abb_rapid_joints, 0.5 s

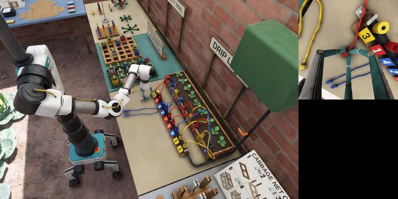R joints 50 -4 -71 68 46 -93 128, 555 134 15, -2 -1 -100, 44 -90 0, 11, tips 0 -16 199, 7 5 199, -9 7 198. Torso joints 428. Base. Camera 436 -760 1156, 10 61 -79, 98 -18 -1
MoveAbsJ [50.5,-4.1,-70.7,67.8,45.7,-92.8,128.2], vmax, fine, tool0;
g_MoveTo 11.0;
Set_thumb [0.0,-16.0,199.0];
Set_index [6.5,5.2,198.8];
Set_middle [-9.2,6.8,198.4];
Set_torso [427.6];
Set_base [0.0,0.0,0.0];

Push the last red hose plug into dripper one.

g_MoveTo 0.0;
Set_thumb [0.0,-7.3,196.6];
Set_index [0.2,-2.6,194.6];
Set_middle [-4.4,1.2,196.1];
Set_base [0.1,0.0,0.0];
